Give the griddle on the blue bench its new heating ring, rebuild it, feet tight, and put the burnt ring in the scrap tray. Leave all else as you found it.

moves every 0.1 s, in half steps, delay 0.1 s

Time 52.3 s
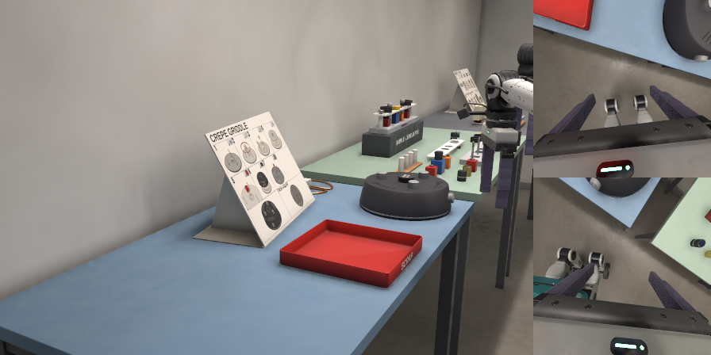C515 R684587657500600500511500599128e748533694 L635601579500600500510500599128e652546507

hold
R500496500 L500496500
R500486500e500486500 L500486500e500486500
R500472500e500470500 L500470500e500470500
R500458500e500458500 L500458500e500458500
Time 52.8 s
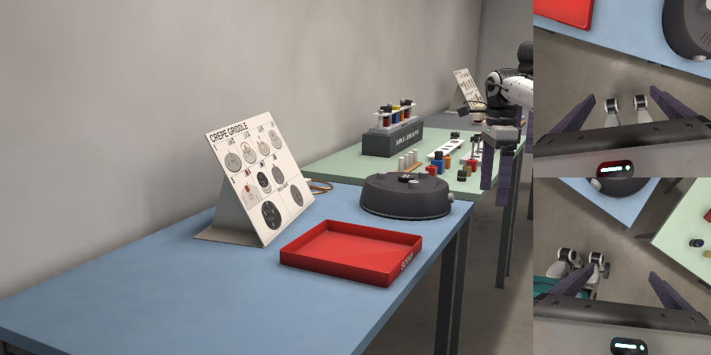C515 R684585657500600500511500599128e748532694 L635599579500600500510500599128e652545507

R500448500e499454498 L500450500e501454502
R500450500e499454498 L500450500e501454502
R500454500e499456498 L500454500e500456500
R500458500e500458500 L500458500e500458500
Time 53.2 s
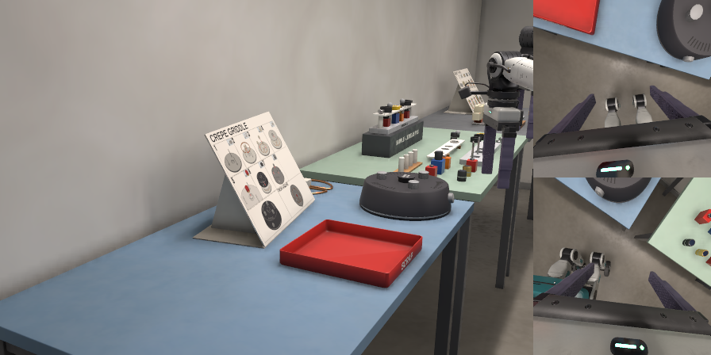C515 R684574657500600500511500599128e748522694 L635588579500600500510500599128e652535507

R500460500e500458500 L500460500e500460500
R500460500e500458500 L500460500e500460500
R500458500e500458500 L500460500e500458500
R500460500e500460500 L500460500e500458500
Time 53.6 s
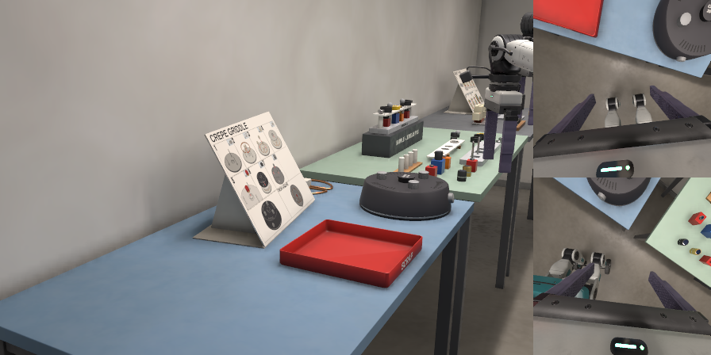C515 R684565657500600500511500599128e748513694 L635579579500600500510500599128e652526507

R500460500e500460500 L500460500e500460500
R500464500e501462502 L500462500e500462500
R500472500e499466504 L500472500e497466499
R500486500e499480504 L500486500e497478499
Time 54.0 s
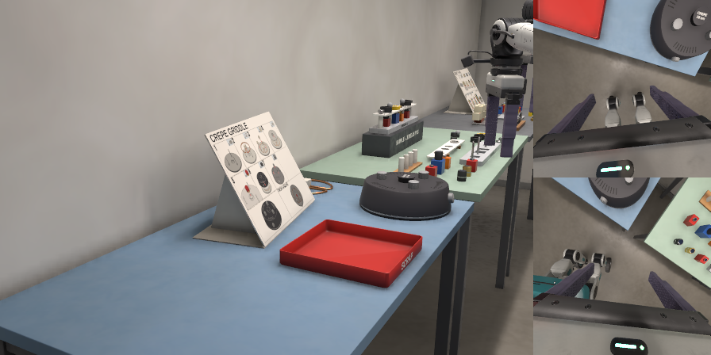C515 R684557657500600500511500599128e748504694 L635571579500600500511500599128e652517507

hold
L500500500
hold
hold
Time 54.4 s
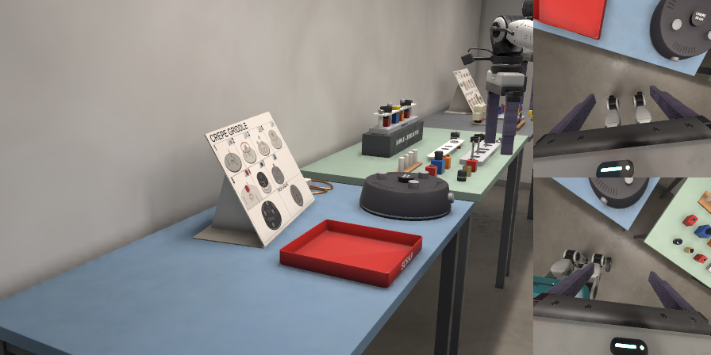C515 R684556657500600500511500599128e748502694 L635570579500600500511500599128e652514507

hold
B504500502
B513500506
B525500511
B536501516
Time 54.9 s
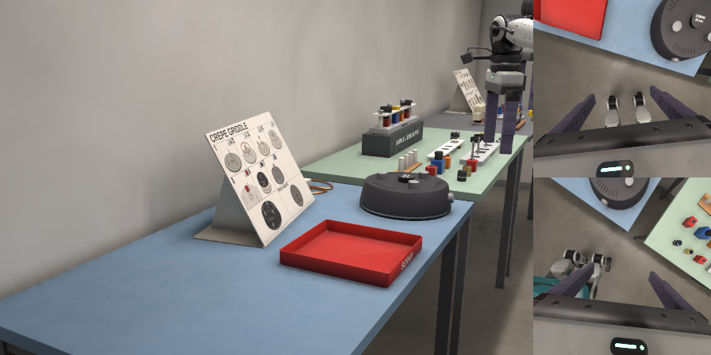C515 R682555657499600500510500599128e745502695 L633569579500600500510500600128e650514506

B546501520
B554501524
B560501526
L497502499 B563502528
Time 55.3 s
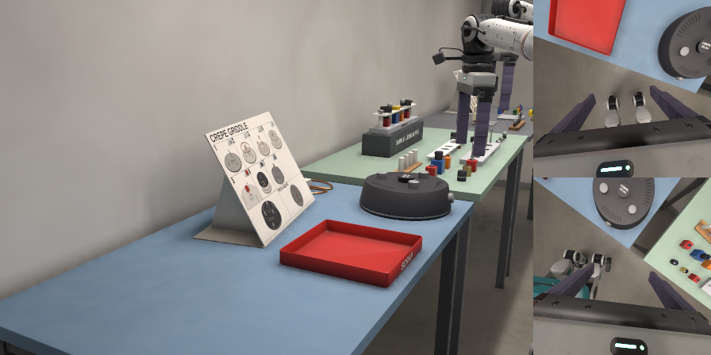C515 R657555655500600500504500600128e719502696 L614570574500600500504500600128e635514503

B565502529
B565502529
B562501528
B557501526
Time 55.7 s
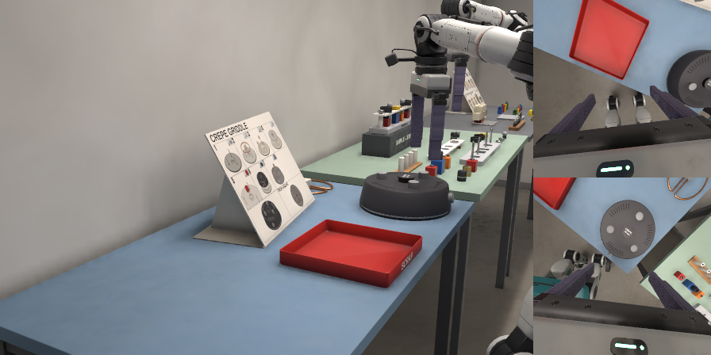C515 R621556648500600500495500600128e679501695 L585570564500600500495500600128e612514495

B551501523
B542501519
L503498501 B532501514
B521500509
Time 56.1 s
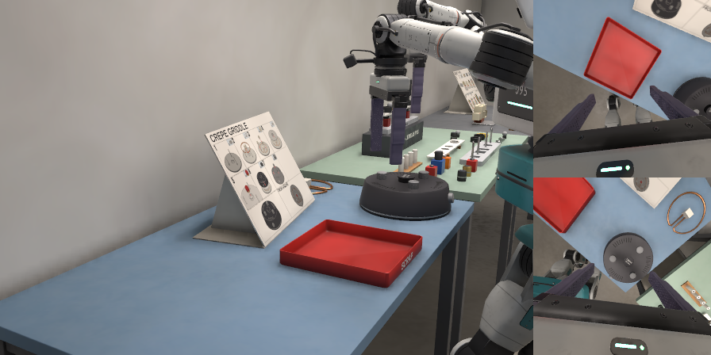C515 R593556641500600500488500599128e647501692 L562570554500600500488500599128e595514487

B510500504
B502500497
B500500487
B502500476
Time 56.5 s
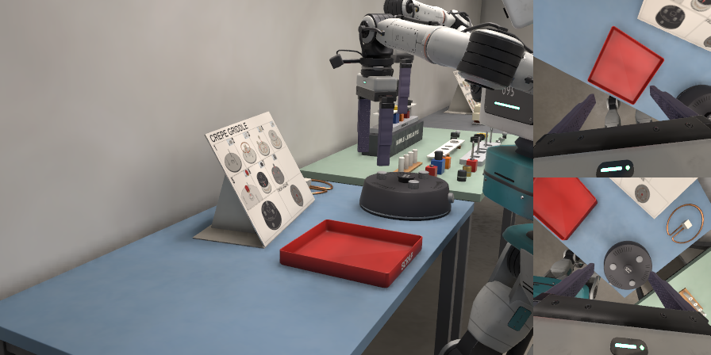C515 R586556639500600500487500599128e640501690 L557570552500600500487500599128e590514486

B504500465
R499502503 B505500456
R503500501 L499500503 B505500447
B506500439
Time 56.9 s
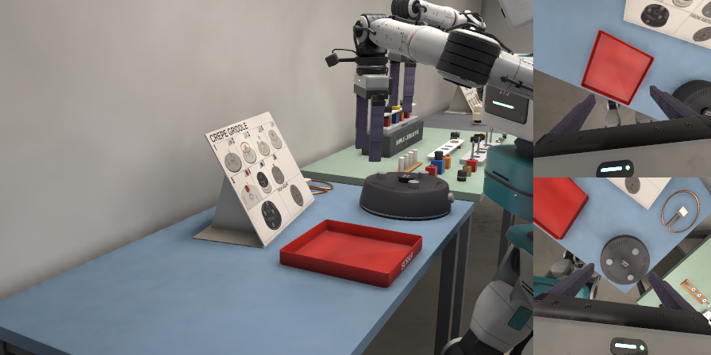C515 R593556647500600500497500600128e652502693 L555570563500600500497500600128e582514494

L501500502 B507499432
R501500502 B507499427
B507499424
B507500422
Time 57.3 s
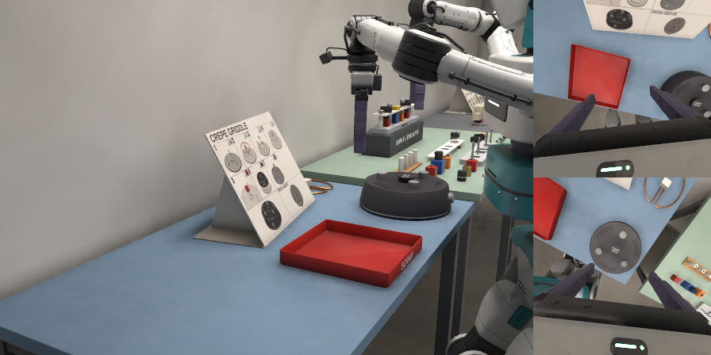C515 R609556660500600500517500599128e675502693 L555570586500600500517500599128e567514512

B507500421
L500500500 B507500422
B507499425
B507499429
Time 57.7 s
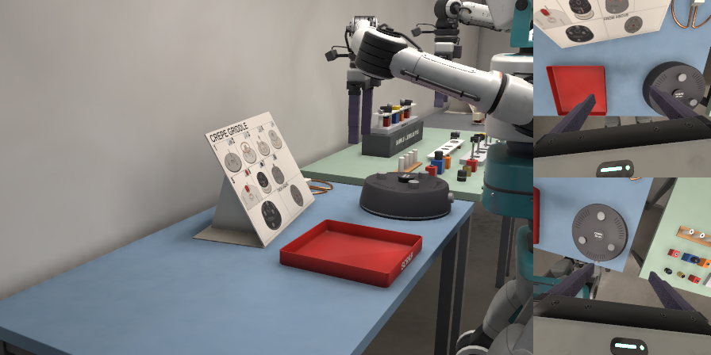C515 R630556671500600500540500592128e702502687 L560570611500600500540500592128e554514538

B506500434
B505500441
B505500450
B504500459
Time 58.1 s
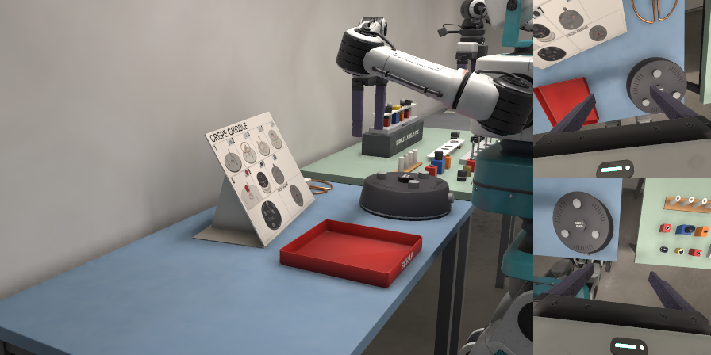C515 R650556676500600500558500582128e724502678 L569570632500600500557500582128e548514561

R498500501 L497500499 B503500468
B502500479
B501500490
R497500499
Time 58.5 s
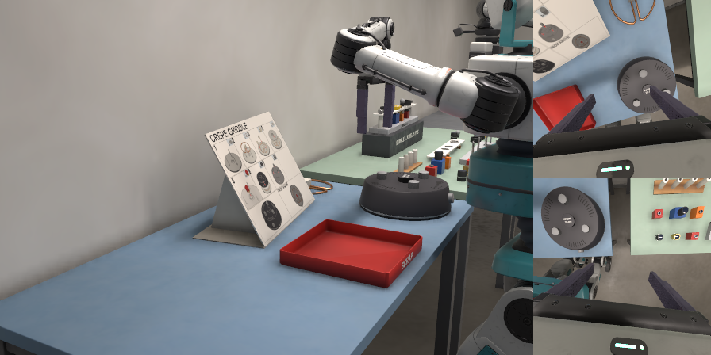C515 R660556677500600500566500576128e733502671 L575570641500600500565500576128e547514573

hold
hold
hold
L485494469
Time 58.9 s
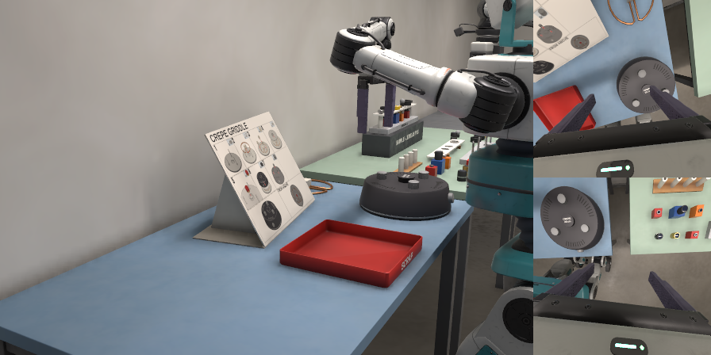C515 R660555677500600500566500575128e733502671 L575570642500600500566500576128e547514573

L471488434
L459490410
L456494401
L454498397e461504399
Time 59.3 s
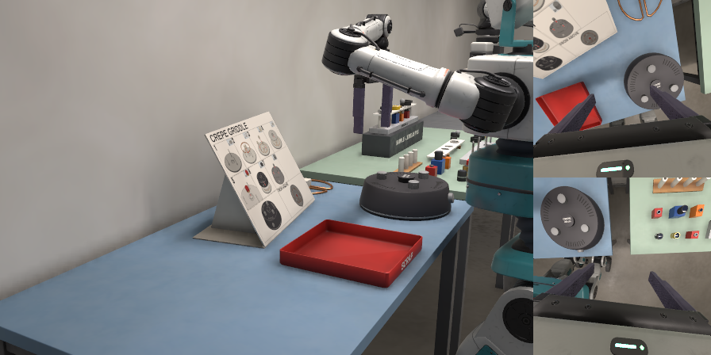C515 R660556677500600500566500575128e733502671 L570568630500600501566500576128e540514562

L454500397
L454502395
L454506395
L454512397
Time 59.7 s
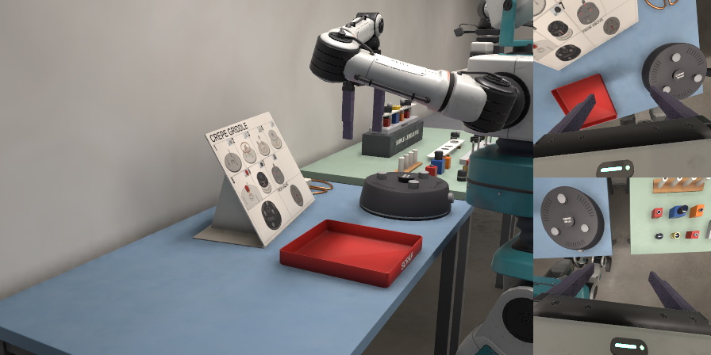C515 R660556677500600500566500575128e734502671 L560568607500600501566499576128e533517539

L456522403
L464538419
L474548443
L488534470
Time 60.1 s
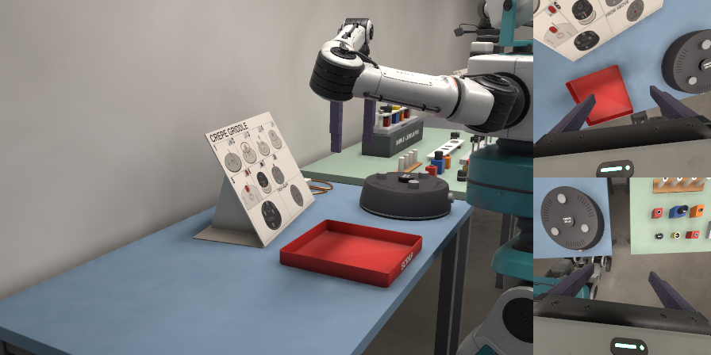C515 R660556677500600500566500575128e734502671 L551573587500600501566499575128e532524516

L497512491
hold
L500500500
hold
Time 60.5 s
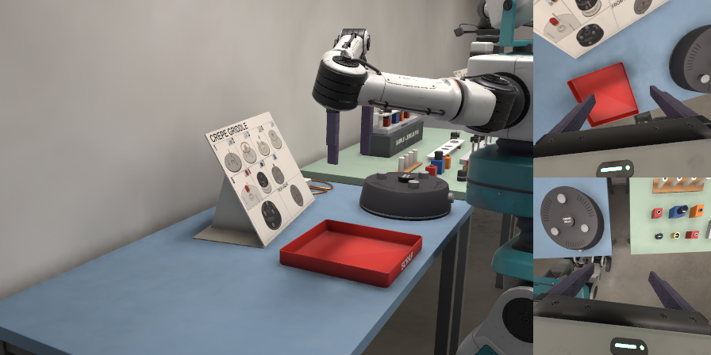C515 R660556677500600500566500575128e734502671 L549577583500600500566500575128e533526512

hold
R501500502500504500500
R501502502499508503500
R501502502499512503500
R501504504499518503500
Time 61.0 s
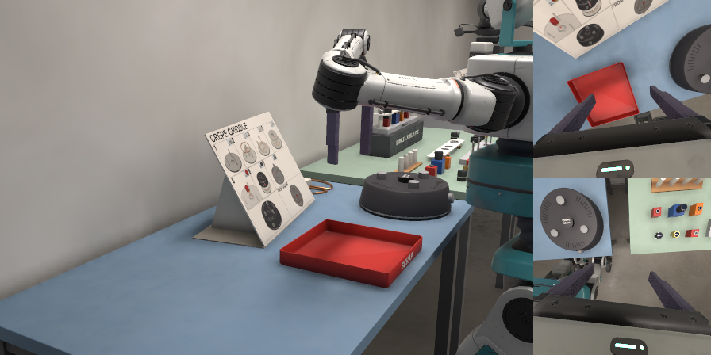C515 R660556677499600500568501573128e734502671 L549577583500600500566500575128e533526512

R501506504499522503500
R501506504497524503500
R501506504495528504500
R500508506495532504500e510522505
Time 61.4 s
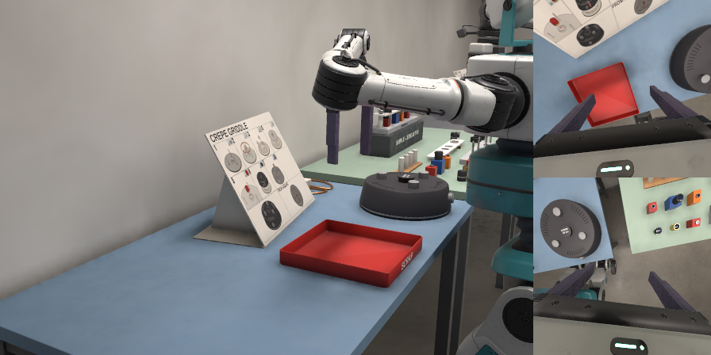C515 R660557678497600498578503562128e735504671 L549577583500600500566500575128e533526512

R500510506495536504500e509528508 Le501492497
R499512504493540504500
R499512504491544505500
R498514505491546503500e507528508
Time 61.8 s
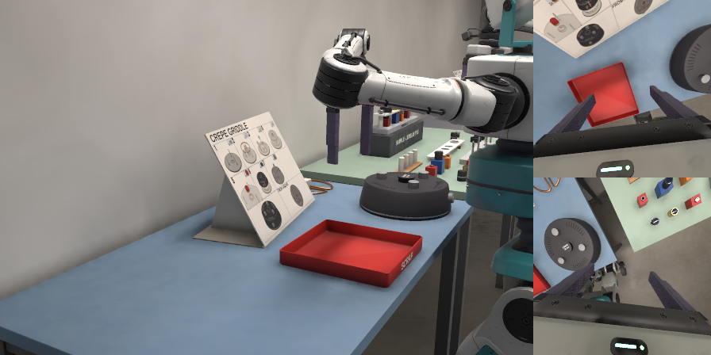C515 R660559679493600495592509538128e737509672 L549577583500600500566500575128e533525512

R498516505491548503500e507532508
R495518504488550502500e507532508
R492518501486552503500e505532509
R490518501485554501500e504536511
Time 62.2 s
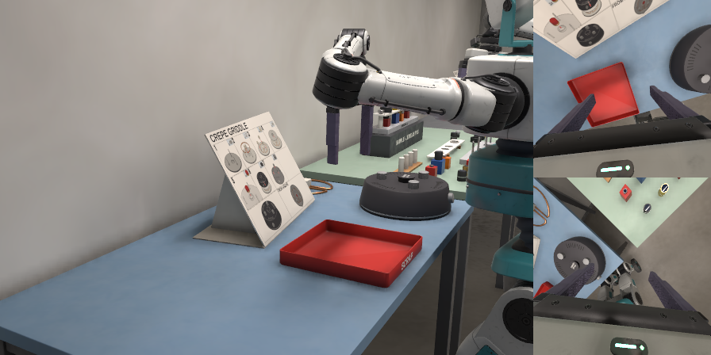C515 R659562680487599491599513502128e739516674 L549577583500600500566500575128e533525512

R487518500484556501500e499534511
R485520499483556499500e498538513
R484522497482558498500e494538515
R482522496480558496500e493538515
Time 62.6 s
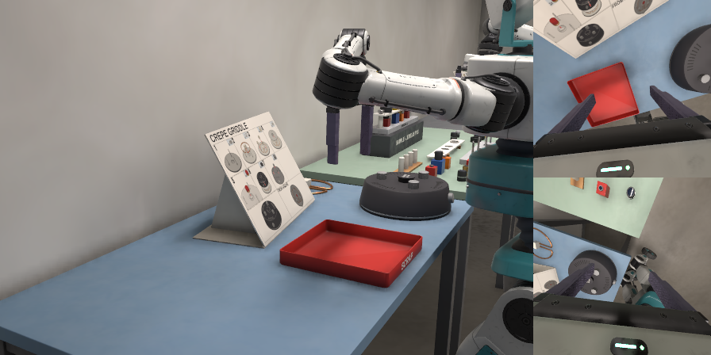C515 R657566680482597485591511460128e739524676 L549577583500600500566500575128e533525512

R477520495479558494500e489540518
R475520494478558493500e486538520
R471522491478560493500e484532520
R470520487478560491500
